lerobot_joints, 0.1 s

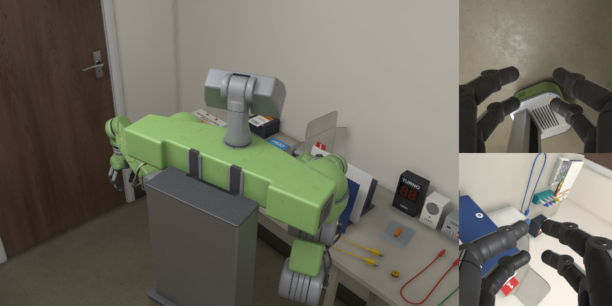R joints -14 -23 70 86 66 -99 -29, 523 61 259, 48 71 -51, -16 64 75, 12, tips 18 -14 146, 18 14 147, -18 14 146, -18 -14 147. L joints 70 -7 85 32 56 -142 139, 234 622 106, 0 0 -100, 90 -44 0, 33, tips 18 25 147, 18 -25 147, -18 -25 147, -18 25 147. Torso joints 668. Base. Camera -750 -471 1198, 71 45 -55, 55 -84 2
{"right_j1.pos": -13.8, "right_j2.pos": -23.2, "right_j3.pos": 69.7, "right_j4.pos": 85.8, "right_j5.pos": 66.2, "right_j6.pos": -99.4, "right_j7.pos": -29.0, "right_grip.pos": 9, "right_thumb_x.pos": 18.3, "right_thumb_y.pos": -13.8, "right_thumb_z.pos": 146.4, "right_index_x.pos": 18.4, "right_index_y.pos": 13.9, "right_index_z.pos": 146.7, "right_middle_x.pos": -18.4, "right_middle_y.pos": 13.8, "right_middle_z.pos": 146.2, "right_ring_x.pos": -18.4, "right_ring_y.pos": -13.9, "right_ring_z.pos": 146.5, "left_j1.pos": 70.1, "left_j2.pos": -7.2, "left_j3.pos": 85.2, "left_j4.pos": 32.1, "left_j5.pos": 55.6, "left_j6.pos": -142.2, "left_j7.pos": 139.3, "left_grip.pos": 27, "left_thumb_x.pos": 18.4, "left_thumb_y.pos": 24.8, "left_thumb_z.pos": 146.9, "left_index_x.pos": 18.4, "left_index_y.pos": -24.7, "left_index_z.pos": 146.5, "left_middle_x.pos": -18.4, "left_middle_y.pos": -24.7, "left_middle_z.pos": 146.5, "left_ring_x.pos": -18.4, "left_ring_y.pos": 24.7, "left_ring_z.pos": 146.5, "t1.pos": 668.1, "forward.pos": 0.0, "left.pos": 0.0, "turn_left.pos": 0.0}

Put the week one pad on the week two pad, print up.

{"right_j1.pos": -3.6, "right_j2.pos": -17.1, "right_j3.pos": 71.8, "right_j4.pos": 78.5, "right_j5.pos": 81.5, "right_j6.pos": -111.0, "right_j7.pos": -38.0, "right_grip.pos": 9, "right_thumb_x.pos": 18.3, "right_thumb_y.pos": -13.1, "right_thumb_z.pos": 146.1, "right_index_x.pos": 18.4, "right_index_y.pos": 13.8, "right_index_z.pos": 146.2, "right_middle_x.pos": -18.4, "right_middle_y.pos": 13.4, "right_middle_z.pos": 146.1, "right_ring_x.pos": -18.4, "right_ring_y.pos": -13.7, "right_ring_z.pos": 146.1, "left_j1.pos": 70.1, "left_j2.pos": -7.3, "left_j3.pos": 85.2, "left_j4.pos": 32.1, "left_j5.pos": 55.6, "left_j6.pos": -142.2, "left_j7.pos": 139.3, "left_grip.pos": 27, "left_thumb_x.pos": 18.4, "left_thumb_y.pos": 24.7, "left_thumb_z.pos": 147.0, "left_index_x.pos": 18.4, "left_index_y.pos": -25.0, "left_index_z.pos": 146.6, "left_middle_x.pos": -18.4, "left_middle_y.pos": -25.0, "left_middle_z.pos": 146.6, "left_ring_x.pos": -18.4, "left_ring_y.pos": 25.1, "left_ring_z.pos": 146.6, "t1.pos": 668.1, "forward.pos": 0.0, "left.pos": 0.2, "turn_left.pos": 0.0}
